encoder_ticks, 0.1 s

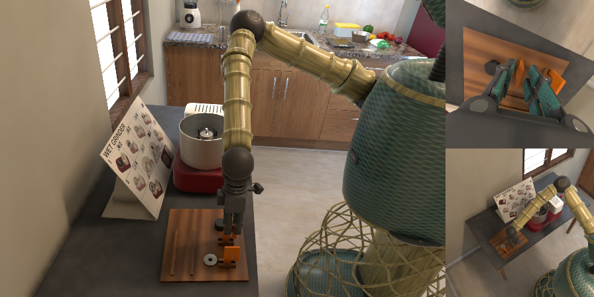R joints 114 8 60 110 107 59 -92, 582 151 95, -1 -1 -100, -4 100 -1, 28. Torso joints 542. Base. Camera 651 792 803, -4 -83 -56, -100 1 5
3350,2139,2728,3295,3270,2717,999,28,542,0,0,2048

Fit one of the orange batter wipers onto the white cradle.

3348,2138,2725,3296,3265,2713,1002,28,542,0,0,2048
